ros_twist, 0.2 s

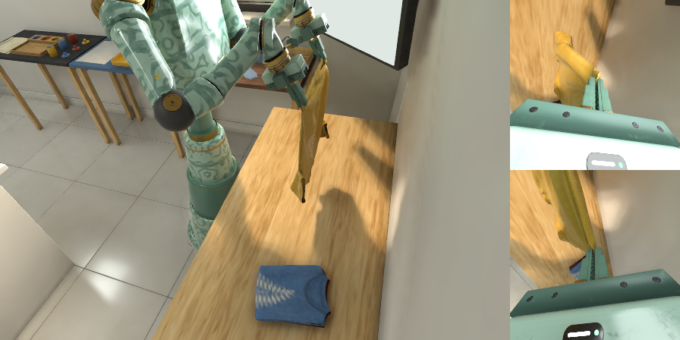R 451 -154 489, 48 3 -88, 88 -2 48, 4. L 450 118 487, 46 -5 -89, 89 3 46, 3. Base. Camera 634 -915 1015, -30 64 -71, 94 34 -9

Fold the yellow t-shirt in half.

right_twist: {linear: {x: 0.002, y: 0.000, z: 0.084}, angular: {x: 0.00, y: 0.00, z: 0.00}}
right_gripper: {position: 0.002}
left_twist: {linear: {x: 0.001, y: 0.000, z: 0.084}, angular: {x: 0.00, y: 0.00, z: 0.00}}
left_gripper: {position: 0.002}
cmd_vel: {linear: {x: 0.000, y: 0.000}, angular: {z: 0.00}}
